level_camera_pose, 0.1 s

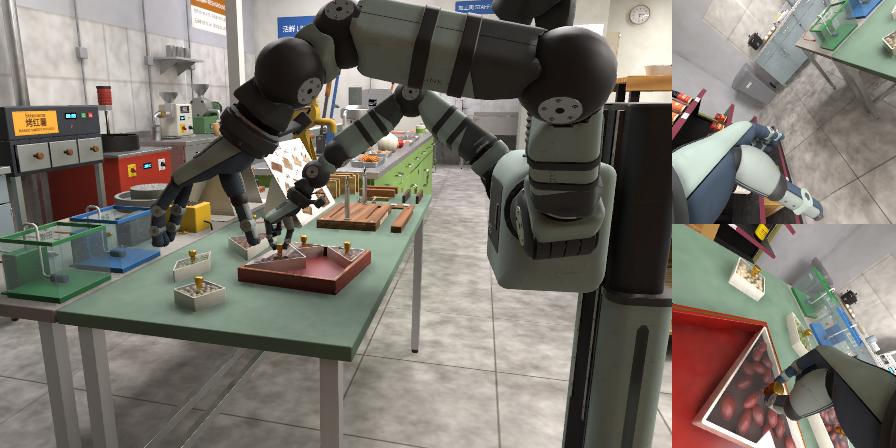R -145 351 1234, -2 100 2, -98 -1 -19, 7, tips 12 24 104, 13 49 105, 6 38 53, -8 36 47. L -144 148 562, -1 100 1, 100 1 -8, 81, tips 13 10 103, 18 -89 104, 3 -89 105, -11 -90 102. Base. Camera 411, 0 23 97, 100 0 0
R464588559498600502402499481007t500500500i500500500m500500500r500500500 L464537391499600501600501492081t500500500i500500500m500500500r500500500 B500500500

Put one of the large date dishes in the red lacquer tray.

R464588559498600502402499481000t502513496i502487496r500499501 L464537390
